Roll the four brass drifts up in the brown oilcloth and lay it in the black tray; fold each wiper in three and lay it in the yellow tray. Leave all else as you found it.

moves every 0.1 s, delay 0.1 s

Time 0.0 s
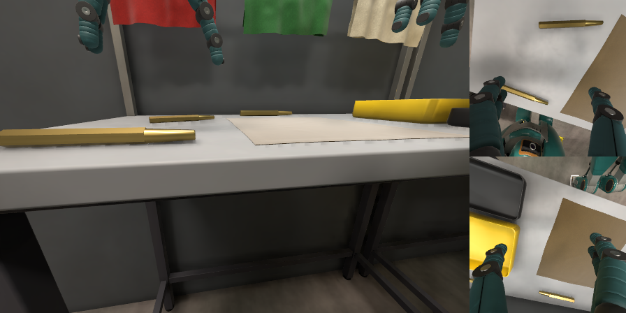C517 R570473321500600500412501453126t500425646i512574647m488574647e626450286 L476481313500600500588500548126t500575645i512426647m488426647e417448276 E471517

hold
E498490
E495467
E490443
E489432
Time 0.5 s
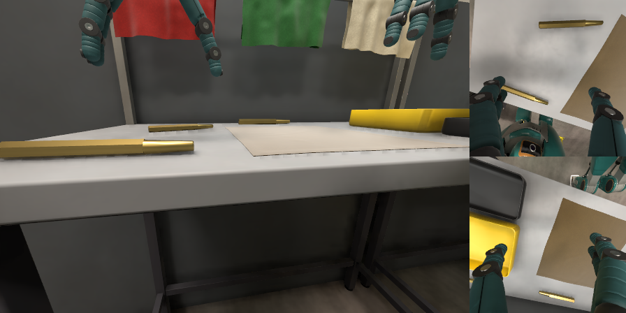C515 R569474321500600500412501452126t500425646i512574647m488574647e626451287 L475482313500600500587500549126t500575645i512426647m488426647e417449276 E470511

E490444
hold
hold
hold
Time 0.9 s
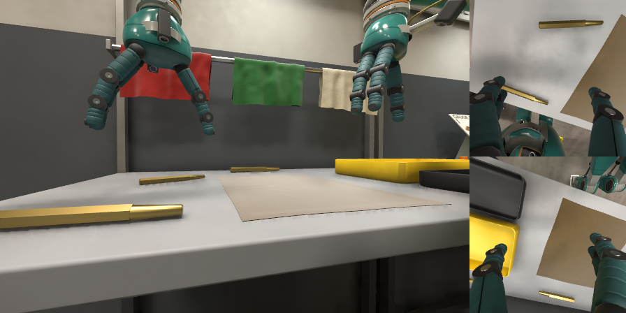C501 R565479322500600500415501448126t500425646i512574647m488574647e623456291 L472487310500600500585500553126t500575645i512426647m488426647e415454270 E469501

hold
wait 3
R500498500 L500498500
R500493500e501492498 L500492500e501492499
R500486499e501484497 L500485500e501484497
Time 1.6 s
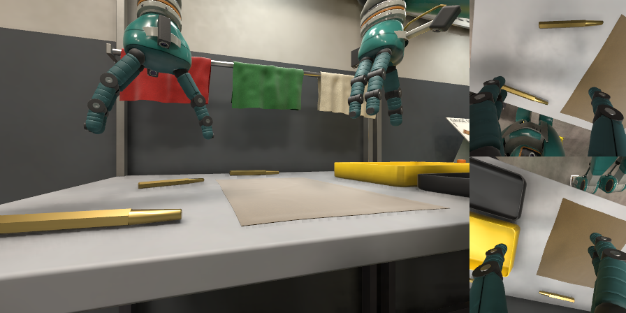C500 R565479322500600500415501448126t500425646i512574647m488574647e623456292 L472487310500600500585500553126t500575645i512426647m488426647e415454270 E468500

R500480499501500500500e501481499 L501479499501500500500e502478496
R500475499e500480501 L500475499e503474496
R500473500e499478501 L500473500e504472495
R500480500500500501500e500482500 L500479500500500501500e503477496
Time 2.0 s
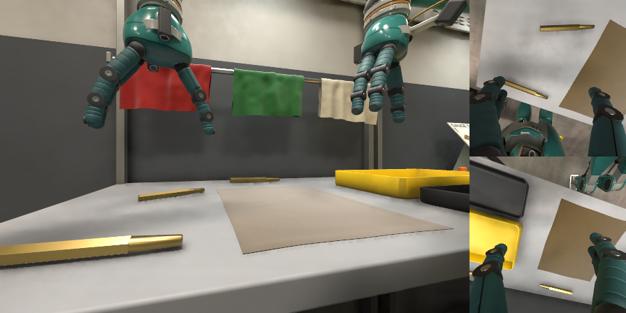C501 R566477322500600502414501448126t500425646i512574647m488574647e624455291 L473485310500600501585500553126t500575645i512426647m488426647e417452269 E468500

R501480500e501482500 L500479499e503477495
R501478500e501478499 L501477499e503474494
R500477499e501476499 L500477500501500500500e503473493
R500477499501500500500e501476499 L500477500e504472492
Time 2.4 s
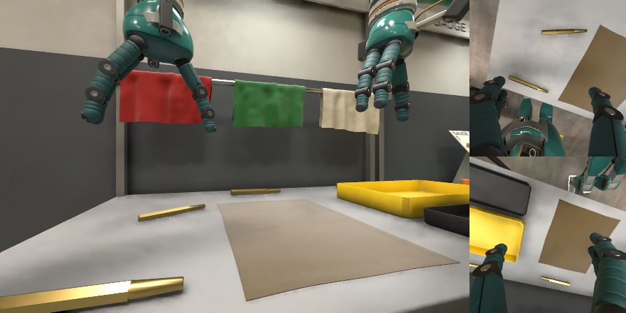C500 R567479317499600502415500448126t500425646i512574647m488574647e624458286 L473486305499600501585500553126t500575645i512426647m488426647e419452261 E468500

R500475499e501475498 L500475499e505470491
R500477499e501474496 L501476499e506471490
R500480500e502475495 L500480500e506474490
R501481500e502475495 L500481500e507475489
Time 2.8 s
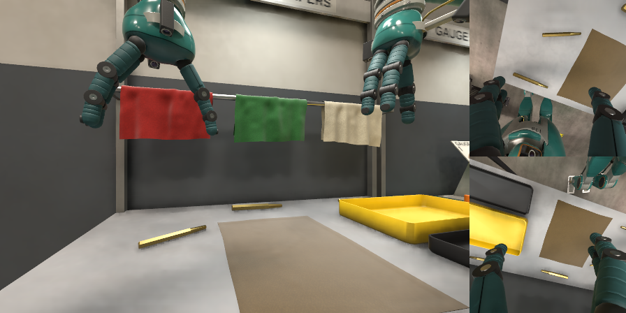C500 R566481320499600502415500448126t500425646i512574647m488574647e625458289 L473488308499600502585500553126t500575645i512426647m488426647e421451259 E468500

R500480500e502472493 L500481500e509474488
R500482500e502470492 L500482500e510475487
R499487501e501470491 L499487500e512479486
R499491502499500499500e501468489 L499493502499500500500e514484486
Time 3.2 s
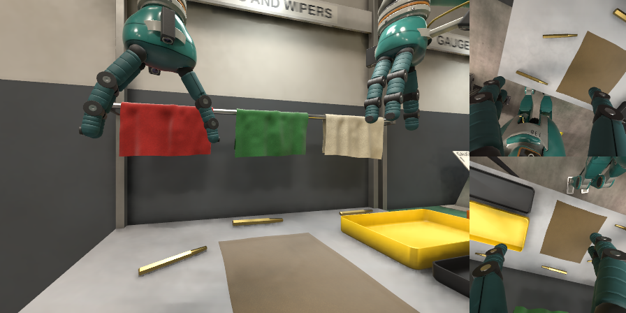C500 R569482319499600502415501447126t500425646i512574647m488574647e628457286 L476489306499600501584500554126t500575645i512426647m488426647e427451253 E468500

R499498503498500499500 L499502503498500499500e510493492
L498507502
R499502501
hold
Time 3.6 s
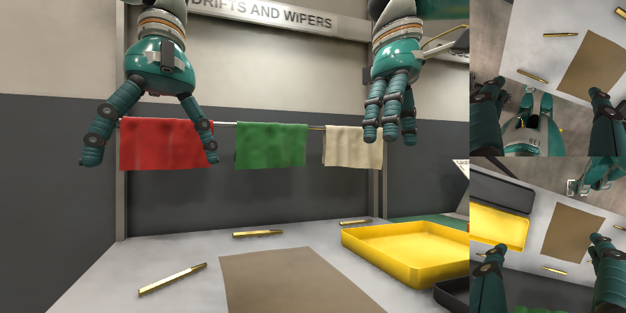C500 R568490322501600499415500448126t500425646i512574647m488574647e627456285 L474498309500600499585501553126t500575645i512426647m488426647e430456253 E468500

L501495499
hold
B500498497
B500493491
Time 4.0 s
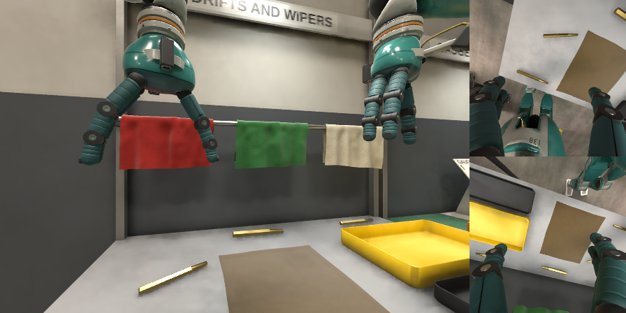C500 R568489322500600500415500448126t500425646i512574647m488574647e627456284 L475497309500600499585500553126t500575645i512426647m488426647e430455253 E468500

B501487484
R503500501 B501480476
B500475469
B500471464
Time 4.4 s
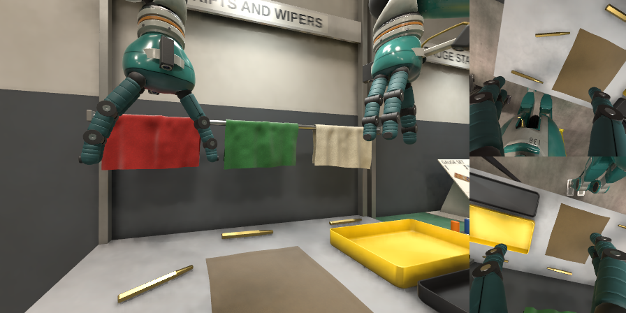C500 R571490319501600500414501449126t500425646i512574647m488574647e630458282 L478498308500600500585500552126t500575645i512426647m488426647e433457252 E468500

B501468460
B501465457
B500465456
B500465457
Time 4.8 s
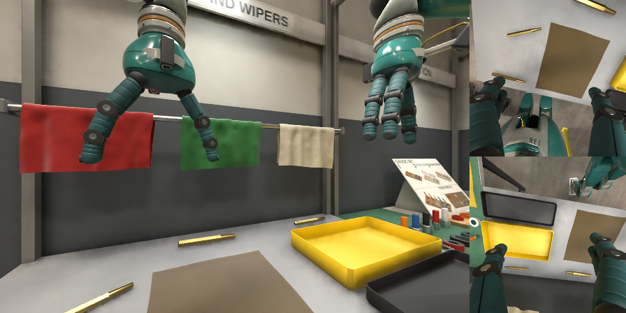C500 R574492320500600500413500451126t500425646i512574647m488574647e635460279 L480500310500600499587500550126t500575645i512426647m488426647e436458258 E468500

B500467459
B500470462
B500474467
B501479474
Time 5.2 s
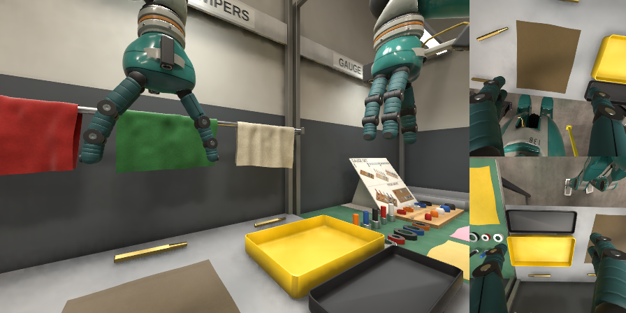C500 R573490320500600500414500450126t500425646i512574647m488574647e633458280 L479498310500600499586501551126t500575645i512426647m488426647e434456255 E468500

B501485481
B500491488
hold
hold
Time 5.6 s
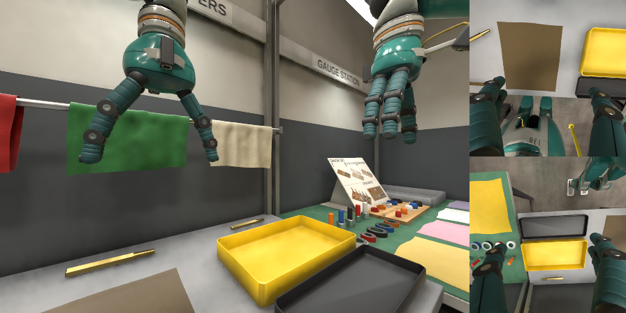C500 R568490320500600500415500448126t500425646i512574647m488574647e627458282 L475498308500600499585501553126t500575645i512426647m488426647e430456251 E468500

hold
hold
hold
hold
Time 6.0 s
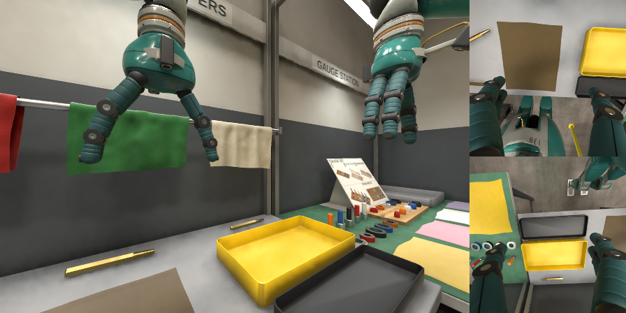C500 R566488320500600500415500447126t500425646i512574647m488574647e625456283 L473496307500600500585500553126t500575645i512426647m488426647e428455251 E468500

hold
hold
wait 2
E505504
E524524
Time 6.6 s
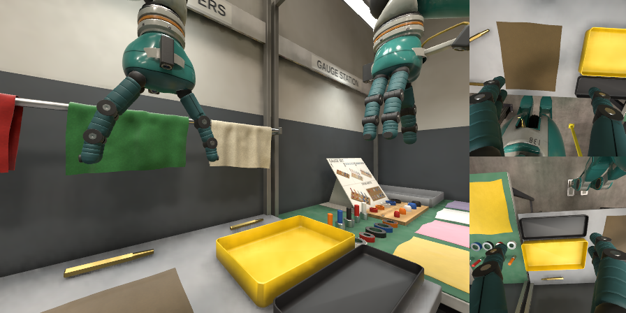C500 R567490320500600500415500448126t500425646i512574647m488574647e627457283 L474498308500600500585500553126t500575645i512426647m488426647e429456251 E468500

E555554
E585584
E601601
E597597
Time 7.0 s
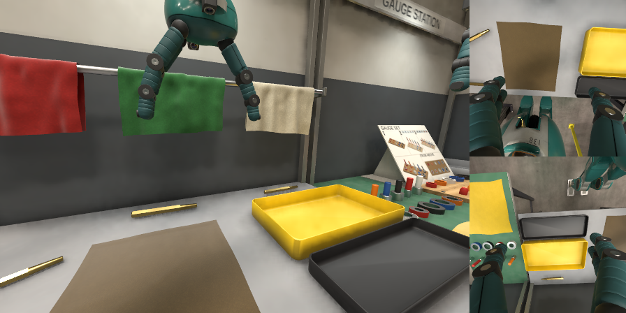C510 R581491305500600500407500464126t500425646i512574647m488574647e632459257 L487499310500600500593500536126t500575645i512426647m488426647e432457263 E485517

E573573
hold
hold
hold
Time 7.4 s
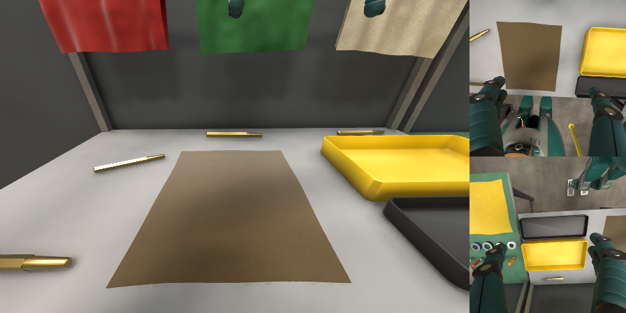C531 R607475271500600500400500498126t500425646i512574647m488574647e639442209 L520483307500600500600500503126t500575645i512426647m488426647e453441281 E499531

hold
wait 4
R501500501
R502501501500499500500
R503501502501498501500
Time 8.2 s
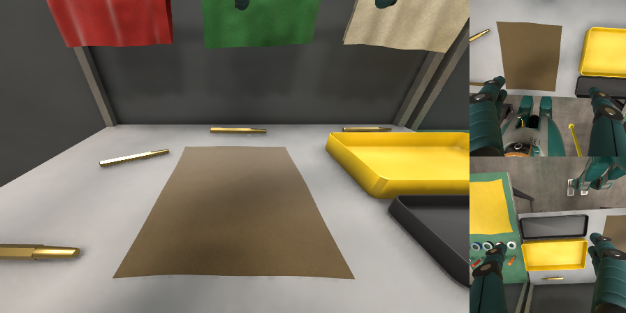C532 R608474269500600500400500499126t500425646i512574647m488574647e639442206 L522482307500600500600500501126t500575645i512426647m488426647e454441282 E500531

R504502504501497502500
R505502505502496502500
R506503506502496501500e503507502
R507504507502495502500
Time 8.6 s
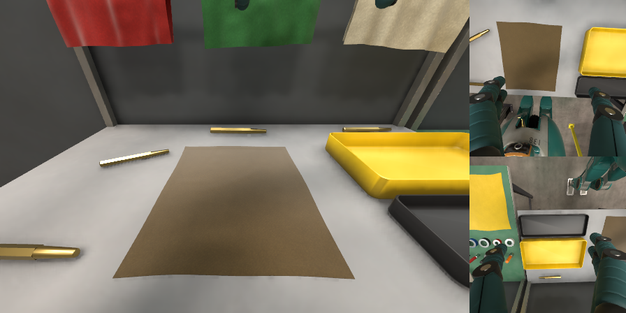C532 R610475271498600502400498495126t500425646i512574647m488574647e639443206 L522482307500600500600500501126t500575645i512426647m488426647e454441282 E500531

R507504508502494503500
R508506508503493503500e503510501
R508506510503492502500e504512503
R508507512503491502500e503512505
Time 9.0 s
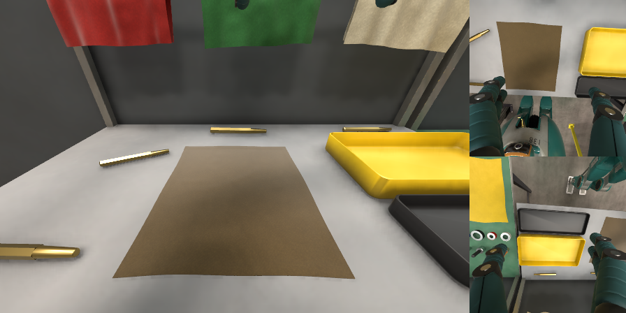C532 R613477275494600505401494485126t500425646i512574647m488574647e640446206 L522482307500600500600500501126t500575645i512426647m488426647e454440282 E500531

R507508514504490503500e503511505
R507511515504489503500e503513507
R505509516504488502500e502511509
R504511517503487502500e502512512
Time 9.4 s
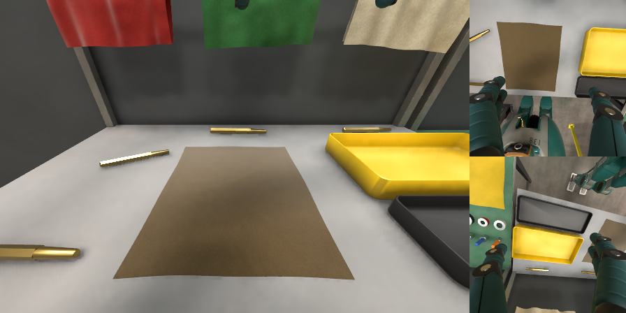C532 R616481281488599509405492470126t500425646i512574647m488574647e641452209 L522482307500600500600500501126t500575645i512426647m488426647e454440282 E500531

R502512520504486502500e502513514
R501511522505486502500e500513515 Le500500500
R499511522504485501500e499511517 Le500501500
R497510523504484500500e498509518
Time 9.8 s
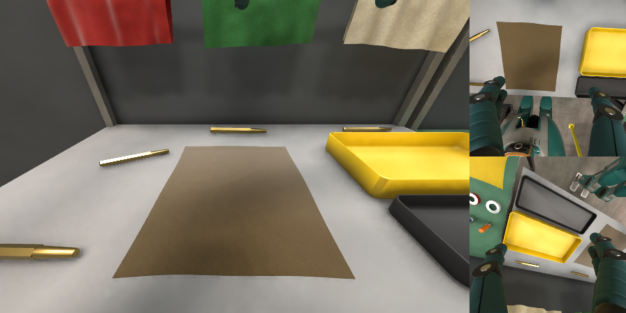C532 R617486289484598511414491450126t500425646i512574647m488574647e641456215 L522482307500600500600500501126t500575645i512426647m488426647e454441282 E500531

R495511524505483499500e497507519
R493510525505483499500e496505520
R492507524504482498500e495502521
R490508524504482497500e494501522
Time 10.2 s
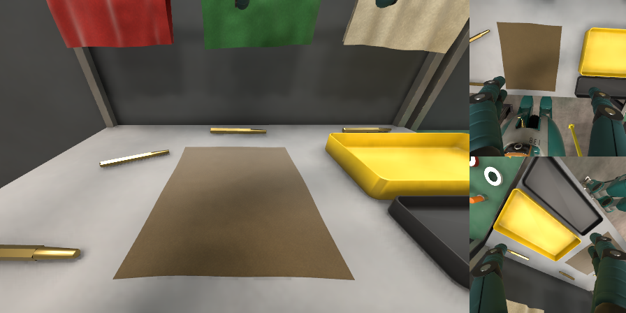C532 R614490300482598512429496429126t500425646i512574647m488574647e640460223 L522482307500600500600500501126t500575645i512426647m488426647e454441282 E500531

R490506525504483496500e493499522
R490503524504483496500e493496520
R489503522504483495500e492495521
R490500521504484494500e492493519
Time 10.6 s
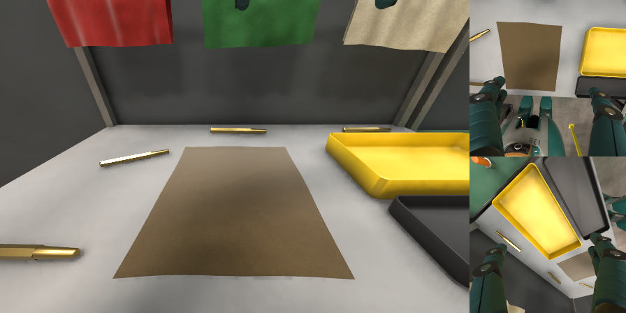C532 R609493311484598512453504412126t500425646i512574647m488574647e636459235 L522483307500600499600500501126t500575645i512426647m488426647e454441283 E500531

R491497520504484494500e491490517
R491499518503485494500e491491517
R492496517503486494500e491490515
R493498516502488494500e492492513
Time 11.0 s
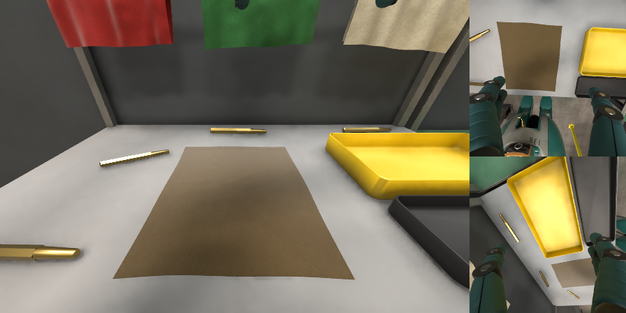C532 R605492319490599514475511404126t500425646i512574647m488574647e632455243 L522482307500600500600500501126t500575645i512426647m488426647e454441282 E500531

R494495514503489494500e493490510
R495495512502490494500e493490509
R496494510502491495500e493490508
R497495509502492495500e494492507
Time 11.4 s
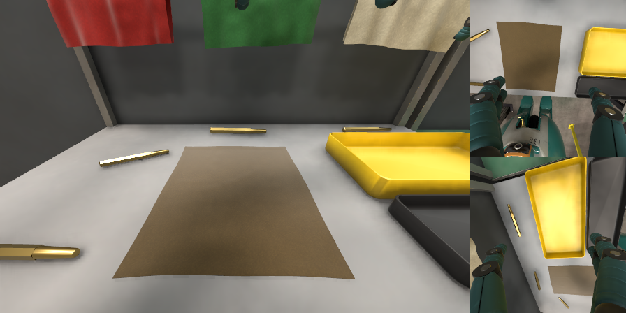C532 R604490324496599516490515402126t500425646i512574647m488574647e630452246 L522482307500600500600500501126t500575645i512426647m488426647e454441282 E500531

R498496507501494496500e496494504
R499498505501496497500e497495504
R499497504501497498500
hold
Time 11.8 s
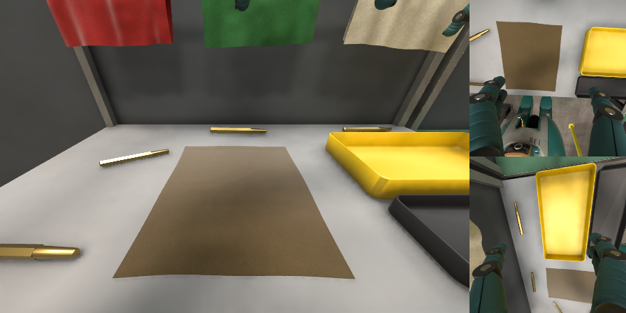C532 R603488327500598517499517402126t500425646i512574647m488574647e628449249 L522482307500600500600500501126t500575645i512426647m488426647e454441282 E500531

hold
hold
hold
R500506501499500500500 L500506501499500500500
R500518502498500500500e503517507 L500517502498500500500e498514511
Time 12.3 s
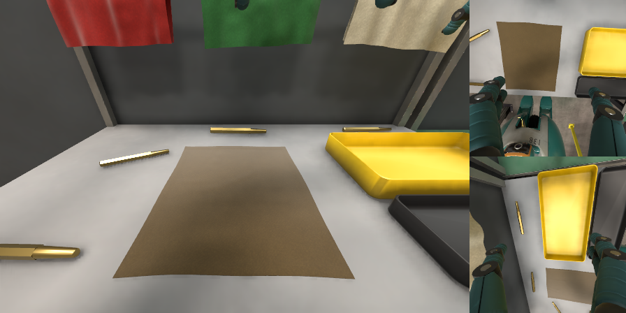C532 R603488328500598517500517402126t500425646i512574647m488574647e627449249 L522482307500600500600500501126t500575645i512426647m488426647e454441282 E500531

R500529502497500500500e507530510 L500527503498500500500e495525520
R500534501e509536509 L500532503498500500500e494532524
R500521501e509529503 L501520500e495525519
R500516498e507527502 L500516497501500500500e497523515
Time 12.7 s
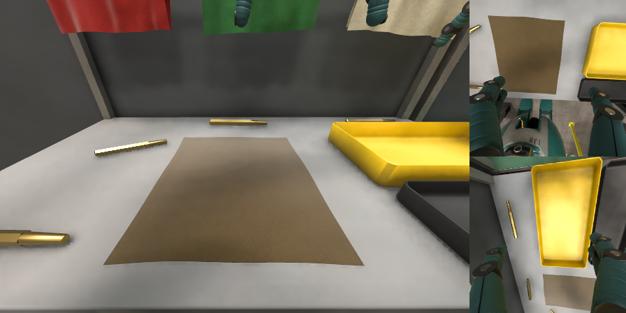C531 R599499332500599514500514401126t500425646i512574647m488574647e626459256 L518493312500600496600500501126t500575645i512426647m488426647e449450292 E500531

R500514498501500500500e506526502 L500516497501500500500e498523513
R500512499502500500500e505525501 L500513499502500500500e499521511
R500509499e504525502 L500510499e500519509
R500501499502500500500e502519503 L500502498501500500500e501512506
